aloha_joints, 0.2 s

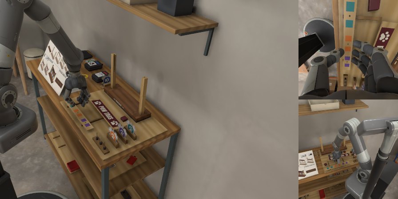R joints -9 22 -14 129 1 35 4, 462 -25 108, 0 0 -100, 91 -42 0, 23, tips 0 -24 176, 30 22 178, 0 22 178, -30 22 178. Torso joints 826. Base. Camera -377 -841 937, 75 33 -57, 47 -88 10
[-0.163, 0.382, -0.244, 2.259, 0.018, 0.604, 0.062, 0.15, 0.000, -0.024, 0.176, 0.030, 0.022, 0.178, 0.000, 0.022, 0.178, -0.030, 0.022, 0.178, 0.826, 0.000, 0.000, 0.000]

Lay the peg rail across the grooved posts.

[-0.160, 0.393, -0.240, 2.259, 0.026, 0.594, 0.063, 0.15, 0.000, -0.024, 0.175, 0.030, 0.023, 0.178, 0.000, 0.022, 0.178, -0.030, 0.022, 0.178, 0.826, 0.000, 0.000, 0.000]
